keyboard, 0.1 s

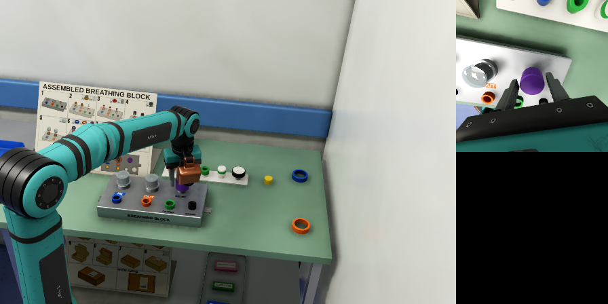R -96 959 1202, 0 100 0, 95 0 30, 55. Base. Camera 1845, 3 57 82, 100 -5 0

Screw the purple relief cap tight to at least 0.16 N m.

> q11
